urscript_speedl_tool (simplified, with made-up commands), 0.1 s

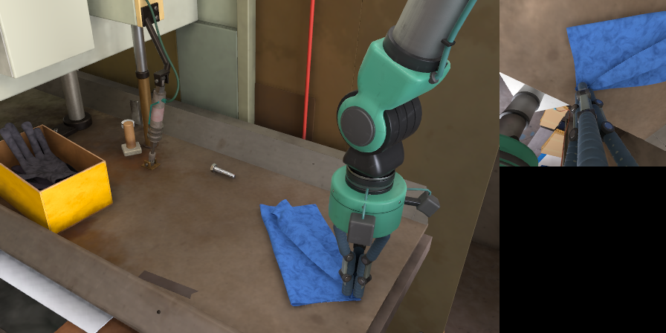R 161 592 580, 0 100 0, -69 0 72, 4. Camera 610, 0 54 84, 100 0 0

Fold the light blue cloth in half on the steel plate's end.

speedl(in_tool([0.000, 0.000, 0.000, 0.00, 0.00, 0.00]), a=5)
rq_move(255)
